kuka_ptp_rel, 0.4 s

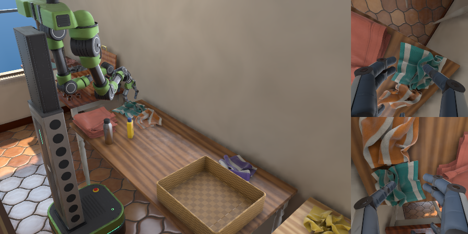R joints -42 22 75 -28 -67 -134, 535 127 962, 0 0 -100, -100 0 0, 56, tips 0 -37 146, 12 36 146, -12 35 147. L joints 9 -2 106 -9 -64 -166, 507 307 962, 0 0 -100, 93 38 0, 56, tips 0 37 145, 12 -35 147, -12 -36 146. Torso joints 780. Base. Camera -528 -1628 1920, 57 66 -48, 76 -65 1

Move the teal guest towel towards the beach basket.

R: PTP_REL {A1 0.02, A2 -0.08, A3 0.62, A4 0.12, A5 -0.48, A6 -0.30}
R: GRIP(56.2)
L: PTP_REL {A1 0.00, A2 0.14, A3 0.48, A4 0.05, A5 -0.62, A6 -0.10}
L: GRIP(56.2)
SET_torso({t1 -36.6})
